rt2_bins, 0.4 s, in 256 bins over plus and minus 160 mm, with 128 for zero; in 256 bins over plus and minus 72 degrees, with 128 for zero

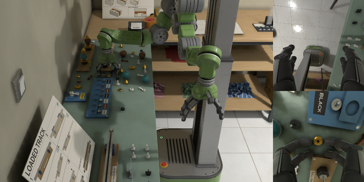R 481 -93 -2, 0 0 -100, 98 18 0, 30, tips 19 -23 130, 18 23 130, -18 22 131, -18 -23 131. L 54 566 209, 0 0 -100, 100 7 0, 126, tips 18 74 147, 18 -74 147, -18 -74 147, -18 74 147. Base. Camera 305 1602 1016, 0 -83 -56, -100 0 -1

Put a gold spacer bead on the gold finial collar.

0 128 128 128 128 128 128 232 128 136 128 128 120 128 128 123 128 128 132 128 128 128 128 128 128 128 0 128 128 128 128 128 128 128 128 128 128 128 128 128 128 128
